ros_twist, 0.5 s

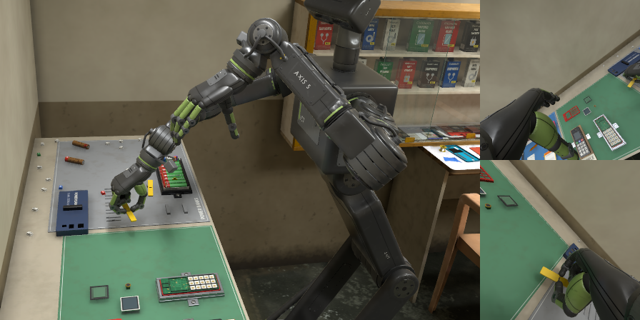R 581 -13 47, 0 -1 -100, 97 25 0, 2, tips 18 33 106, 18 58 108, 7 44 64, -10 41 57, -22 41 52. L 446 311 412, 0 0 -100, -100 0 0, 96, tips 15 12 123, 21 -106 124, 4 -106 125, -13 -107 122, -28 -104 102. Base. Camera 654 1310 840, -25 -87 -43, -97 24 7

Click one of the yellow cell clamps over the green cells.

right_twist: {linear: {x: -0.001, y: 0.000, z: 0.007}, angular: {x: 0.01, y: 0.01, z: 0.00}}
right_gripper: {position: 0.000}
right_thumb: {thumb_x: 0.000, thumb_y: 0.000, thumb_z: 0.000}
right_index: {index_x: 0.000, index_y: 0.000, index_z: 0.000}
right_middle: {middle_x: 0.000, middle_y: 0.000, middle_z: 0.000}
right_ring: {ring_x: -0.002, ring_y: 0.001, ring_z: 0.001}
right_little: {little_x: -0.001, little_y: 0.002, little_z: 0.000}
left_twist: {linear: {x: 0.001, y: 0.001, z: 0.000}, angular: {x: 0.00, y: 0.00, z: 0.00}}
left_gripper: {position: 0.096}
left_thumb: {thumb_x: 0.000, thumb_y: 0.000, thumb_z: 0.000}
left_index: {index_x: 0.000, index_y: 0.000, index_z: 0.000}
left_middle: {middle_x: 0.000, middle_y: 0.000, middle_z: 0.000}
left_ring: {ring_x: 0.000, ring_y: 0.000, ring_z: 0.000}
left_little: {little_x: 0.000, little_y: 0.000, little_z: 0.000}
cmd_vel: {linear: {x: -0.001, y: -0.001}, angular: {z: -0.002}}
